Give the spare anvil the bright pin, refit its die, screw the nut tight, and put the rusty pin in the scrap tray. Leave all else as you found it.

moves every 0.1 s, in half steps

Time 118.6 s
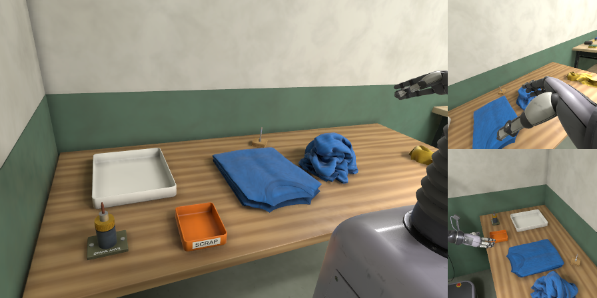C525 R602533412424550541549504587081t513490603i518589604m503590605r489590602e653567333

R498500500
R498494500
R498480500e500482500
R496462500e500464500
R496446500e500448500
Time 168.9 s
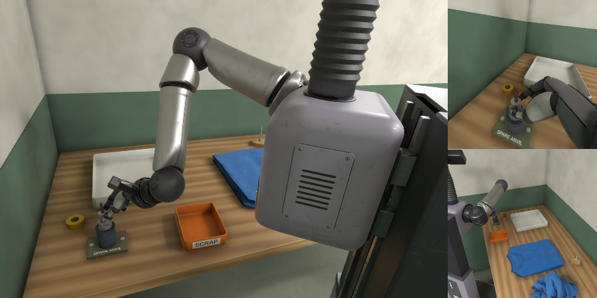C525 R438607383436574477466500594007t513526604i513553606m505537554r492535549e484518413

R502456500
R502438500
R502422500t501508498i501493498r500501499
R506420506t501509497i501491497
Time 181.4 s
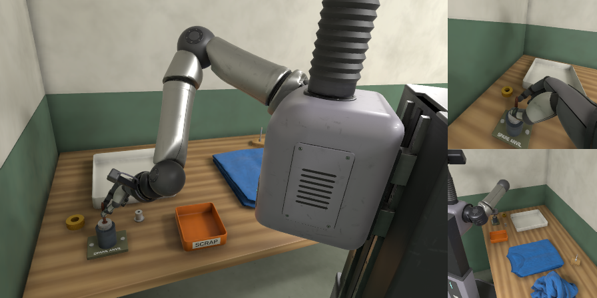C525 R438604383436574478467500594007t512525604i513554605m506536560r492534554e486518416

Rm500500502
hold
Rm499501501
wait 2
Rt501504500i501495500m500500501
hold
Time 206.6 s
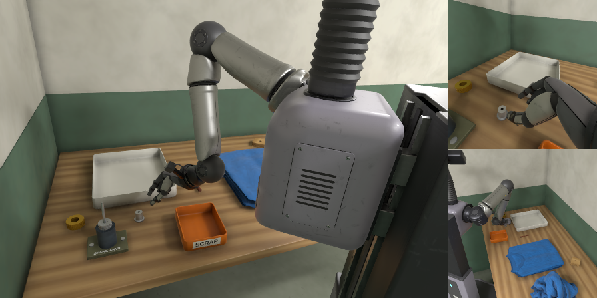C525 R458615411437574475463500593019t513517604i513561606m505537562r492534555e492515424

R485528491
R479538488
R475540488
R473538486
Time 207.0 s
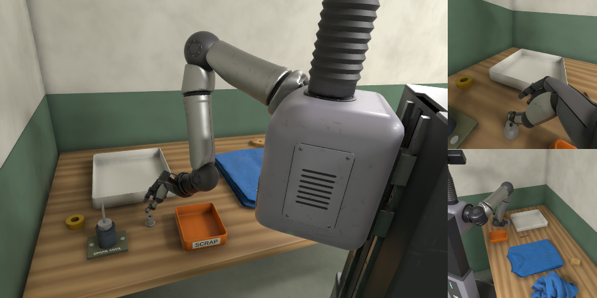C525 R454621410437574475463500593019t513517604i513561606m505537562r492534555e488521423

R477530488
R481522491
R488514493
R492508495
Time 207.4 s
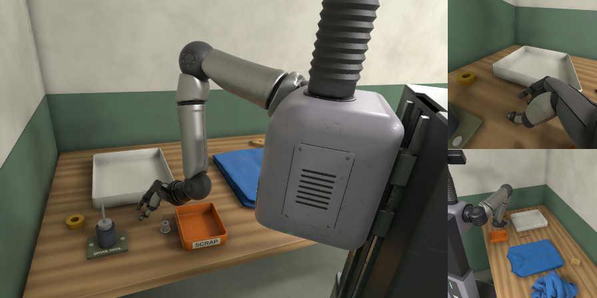C525 R450626408437574475463500593019t513517604i513561606m505537562r492534555e486526421

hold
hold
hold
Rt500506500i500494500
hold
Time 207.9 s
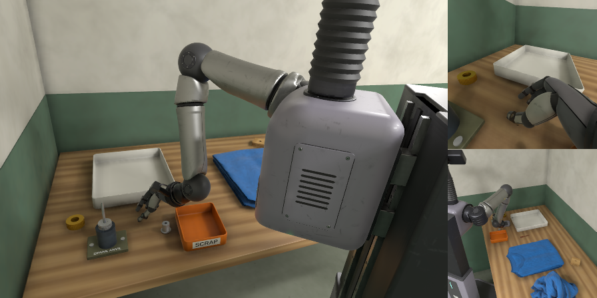C525 R450626408437574475463500593018t513518605i513560606m505537562r492534555e486526421

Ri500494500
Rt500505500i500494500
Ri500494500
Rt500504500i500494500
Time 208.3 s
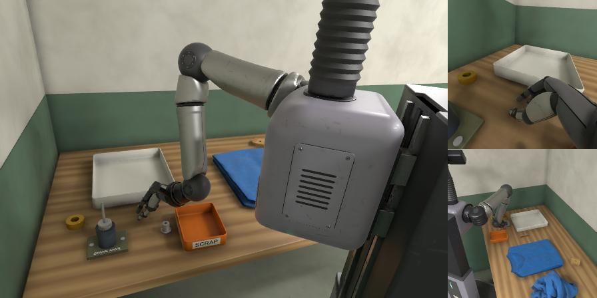C525 R450626408437574475463500593007t513525605i513552606m505536562r492534555e486526421

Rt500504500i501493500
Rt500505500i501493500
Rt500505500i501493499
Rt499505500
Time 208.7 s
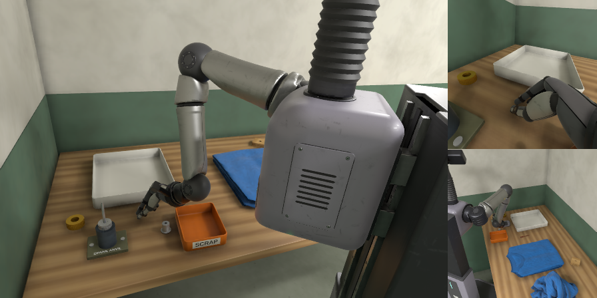C525 R450626408437574475463500593000t513530605i514544606m505536562r492534555e486526421

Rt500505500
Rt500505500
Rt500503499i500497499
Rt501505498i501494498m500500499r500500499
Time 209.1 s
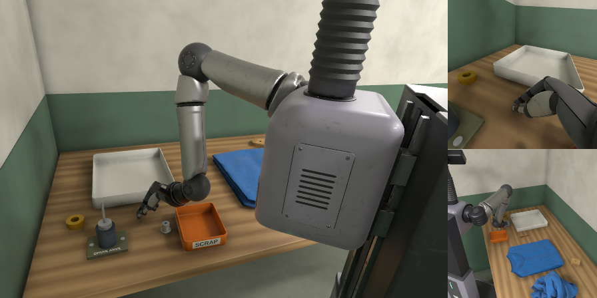C525 R450626408437574475463500593000t513533605i514543605m505536562r492534555e486526421

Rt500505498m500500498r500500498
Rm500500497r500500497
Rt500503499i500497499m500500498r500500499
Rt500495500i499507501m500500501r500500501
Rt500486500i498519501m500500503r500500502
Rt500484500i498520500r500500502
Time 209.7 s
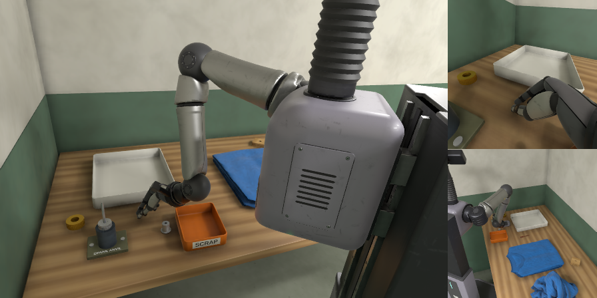C525 R450626408437574475463500593001t512529605i513549606m505536561r492534554e486526421

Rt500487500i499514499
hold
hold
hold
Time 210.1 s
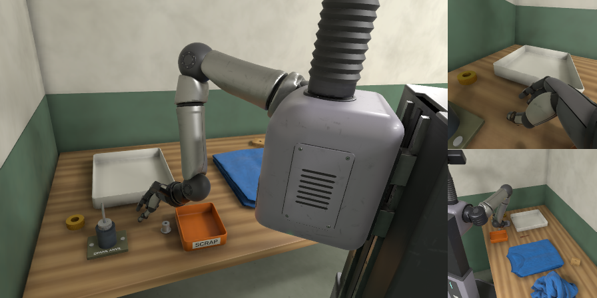C525 R450626408437574475463500593021t512516605i512562605m505537562r492534555e486526421

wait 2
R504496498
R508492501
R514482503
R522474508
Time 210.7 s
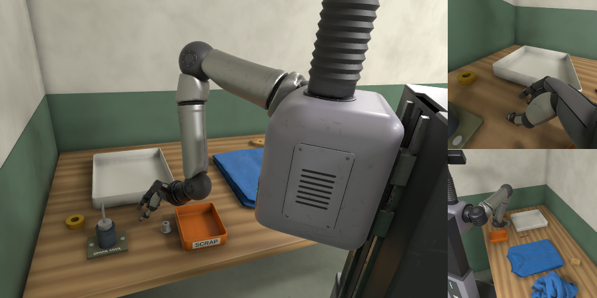C525 R451625409437574475463500593021t512516605i512563605m505537562r492534555e486525421

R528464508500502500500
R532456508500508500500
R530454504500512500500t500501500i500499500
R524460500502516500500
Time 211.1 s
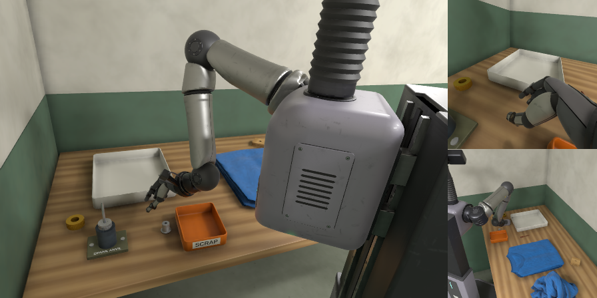C525 R456618410437574477467500594021t512516605i512562605m505537562r492534555e490519423

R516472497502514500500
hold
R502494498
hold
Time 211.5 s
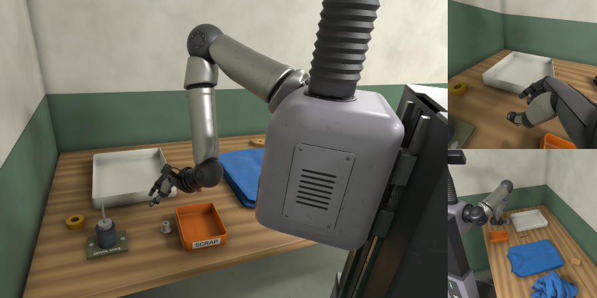C525 R458615410435574482472500596020t512517605i512562605m505537562r492534555e491516423

hold
hold
R503496492503502492500
R509494483505506482500
R522488465508510468500
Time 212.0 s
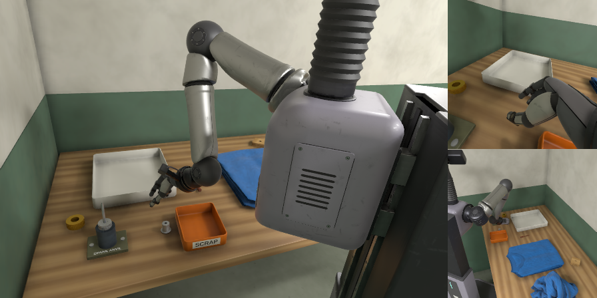C525 R459614409440578484475500597020t512517605i512562605m505537562r492534555e490515421

R539486453509514459500
R558486448509514457500
R567488453509514461500
R561492464506510470500
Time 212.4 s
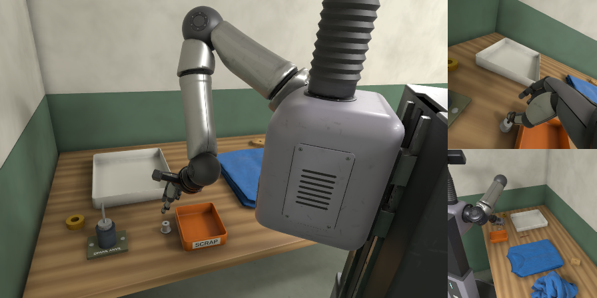C525 R470612401460592493483500599020t512517605i512562605m505537562r492534555e489508413

R544494475503506480500
R525498486
R510498495500502496500
hold
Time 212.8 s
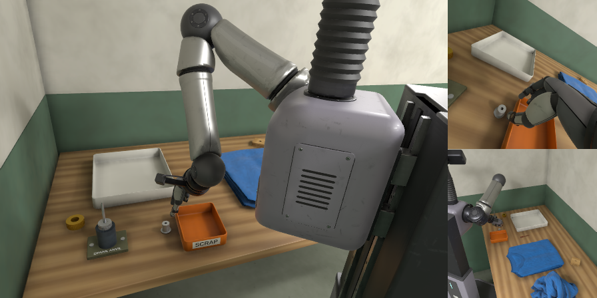C525 R474612399466594495485500599020t512517605i512562605m505537562r492534555e489507410

hold
hold
R498508498
R496518498
R492534497
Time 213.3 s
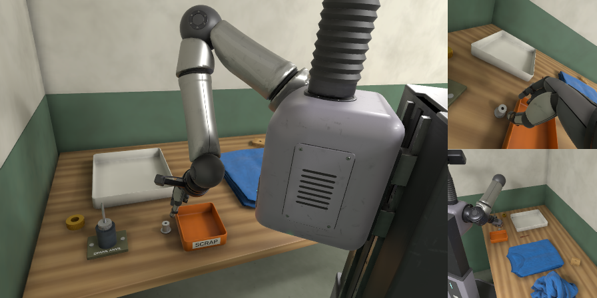C525 R474613399466594495485500599020t512517605i512562605m505537562r492534555e488508410

R488546497
R486550495
R486548497
R486538497
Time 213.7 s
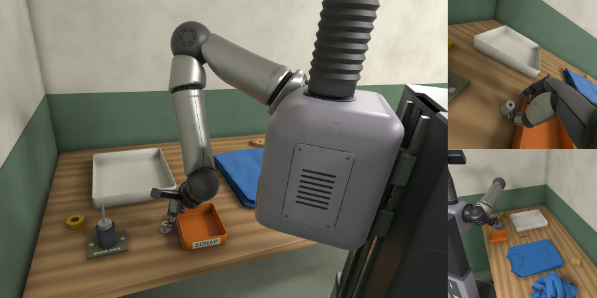C525 R472622398466594495485500599020t512517605i512562605m505537562r492534555e483516409

R490530497
R492518497
R496510498
R498504498
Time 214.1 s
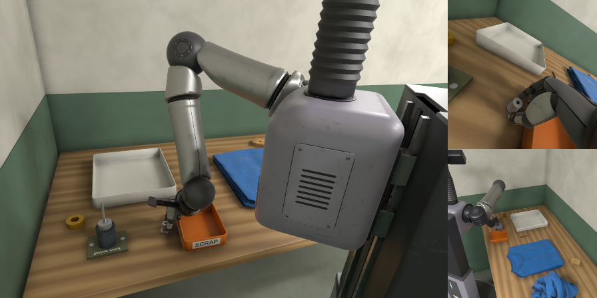C525 R470626398466594495485500599020t512517605i512562605m505537562r492534555e482520408

hold
Rt500505500i500496500
hold
Rt500505500i500496500
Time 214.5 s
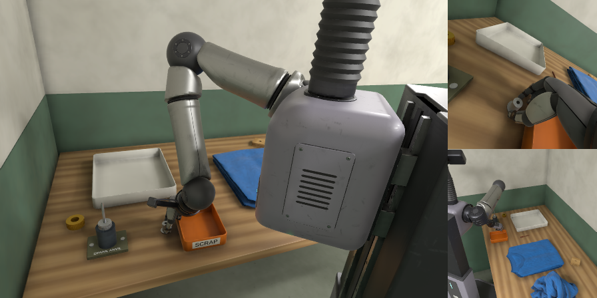C525 R470626398466594495485500599014t512521605i513559605m505537562r492534555e482520408

Rt500505500i500495500
Rt500504500
Rt500504500i500495500
Rt500505500i500495500
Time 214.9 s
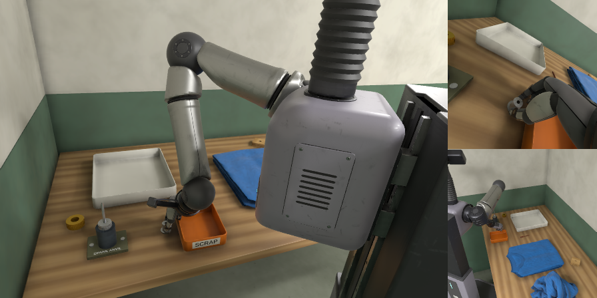C525 R470626398466594495485500599008t513525605i513554605m506537562r492534555e482520408

Rt500503500i501495500
Rt501505499i501496499
Rt501510497i502491497m500500498r500500498
Rt501514495i502487495m500500497
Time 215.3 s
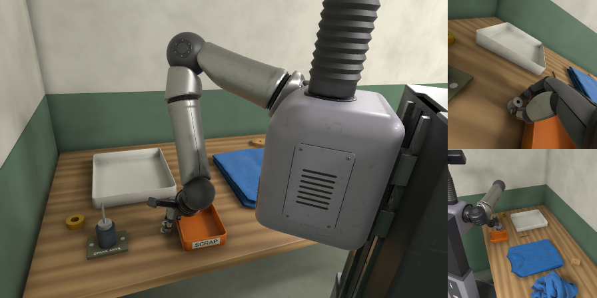C525 R470626398466594495485500599006t513527605i513553605m506537561r492534554e482520408

Rt501511496i501489496r500500498
Rt501509497i501491497m500500497r500500498
Rr500500498
Rm500500497r500500498
Rr500500498
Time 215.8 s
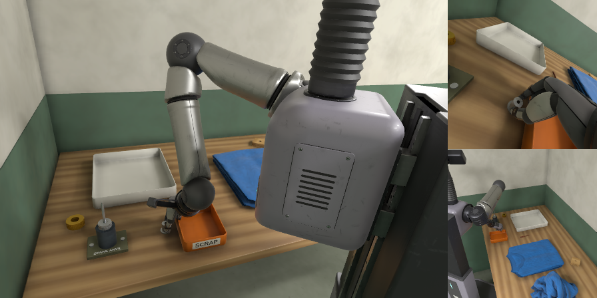C525 R470626398466594495485500599006t513526604i513552605m506537557r492534551e482521408

R500498498
R500490498m500500498r500500498
R500480498
R500460498t501506499i501495499m500500498r500501498
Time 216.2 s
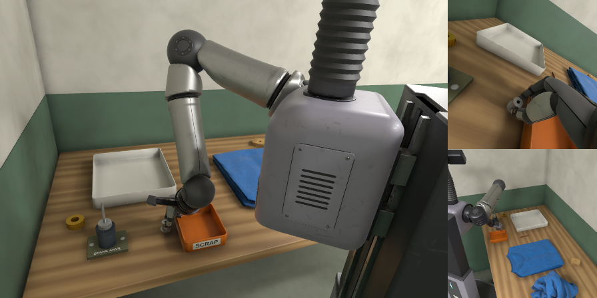C525 R470624398466594495485500599006t513526604i513553605m506537555r492534549e482519408

R500442494m500501499
R497420486
R490406477t501507498i501493498r499501500
R474398468t501508497i501491497m500500499
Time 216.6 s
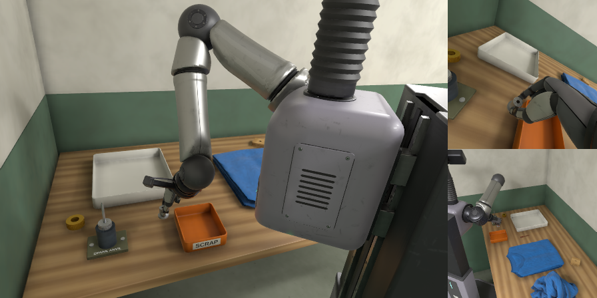C525 R469610395466594495485500599007t513526605i513553605m506538554r491535548e488507409

R460396463t501510497i501490497r500501499
R443404460t501511496i501489496
R425414459500502500500t502513496i502488496
R409432460i502487496
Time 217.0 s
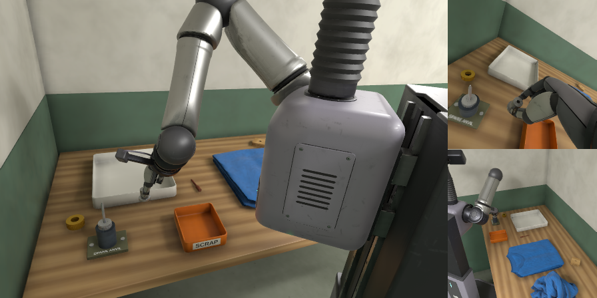C525 R458594389466594495486500599006t513527604i513552605m506538553r492536547e496495407

R398448461
R402470465t501513496
R414488472
R439506482
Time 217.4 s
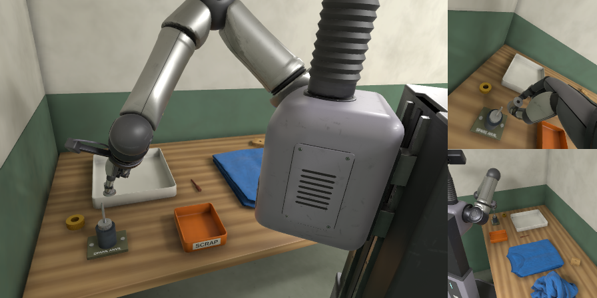C525 R441589383466594495486500599006t513527604i513552605m506537553r492536547e494496404

R465518489500500502500
R486520495
R498516498
hold
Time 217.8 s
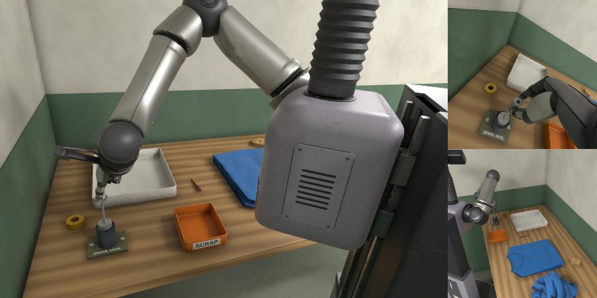C525 R438592382466594495486500599006t513527604i513552605m506537553r492536547e491499401

hold
hold
R500500498t501509497i501492497m500500499
R500502498t501505499i501495499
R500508500m500500501r500500501
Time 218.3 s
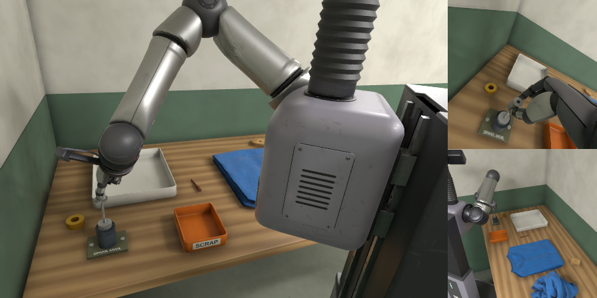C525 R438592382466594495486500599006t513526604i513553605m506538552r492536547e490500401

R502512500
R502518500
R500524500
R500532500
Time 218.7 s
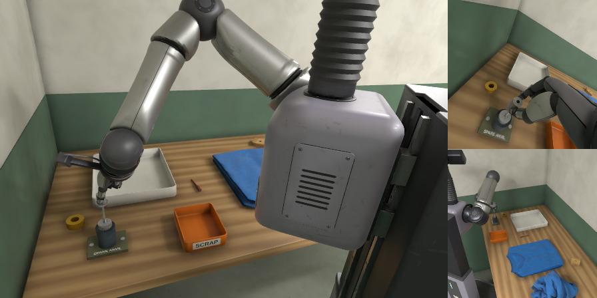C525 R438596382466594495486500599007t513526604i513553606m506537554r492536548e489502401

R500538498
R502542498
R502544498
R502540498
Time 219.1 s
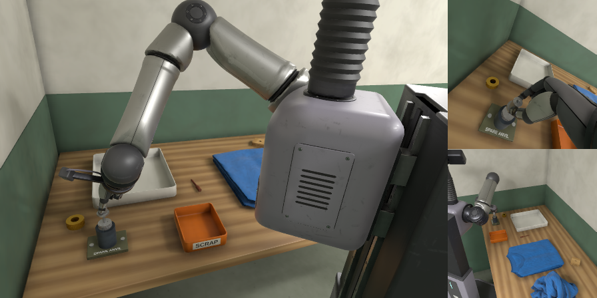C525 R438603382466594495486500599007t513526604i513553606m506537554r492536548e485506399

R500532498
R500522500
R500512500
hold
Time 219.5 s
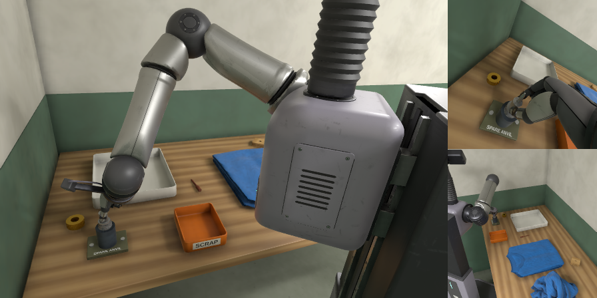C525 R438608382466594495486500599007t513526604i513553606m506537554r492536548e483510398

R502500498
hold
hold
hold
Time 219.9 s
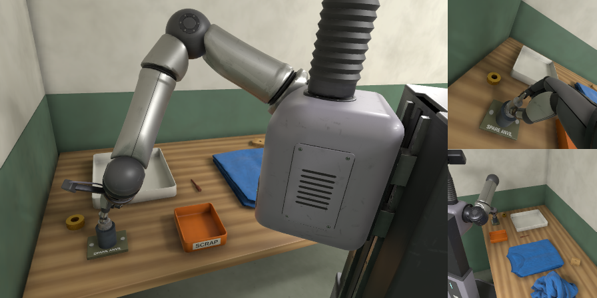C525 R438608382466594495486500599007t513526604i513553606m506537554r492536548e483510398

Rt500503499i500497499
Rt500501500i500500501
Rt500498500i500502500
Rt500497500i500503500
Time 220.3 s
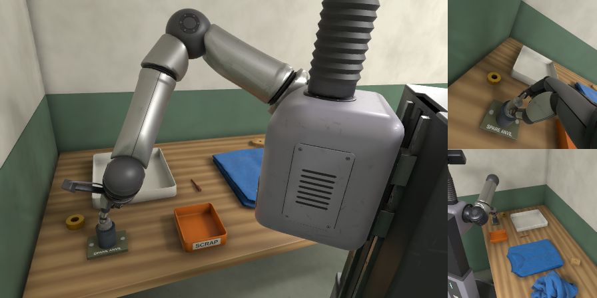C525 R438608382466594495486500599009t513525605i513555606m506538554r492536548e483510398

Rt500496500i500504499
Rt500493500i500507500m500499502r500499502
Ri500505500m500499505r500499504
Rm500499506r500498505
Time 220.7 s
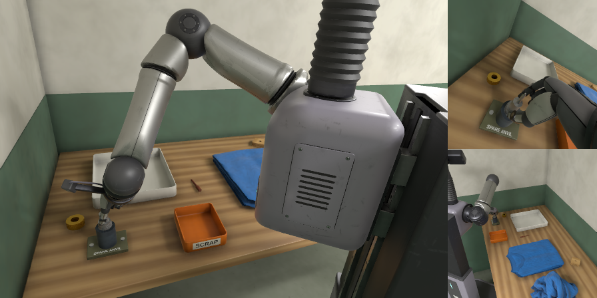C525 R438608382466594495486500599018t513518605i513561606m506536557r492535551e483510398

Rt500499500m500500505r500499504
Rm500500504r500499504
R502494498
R506486498
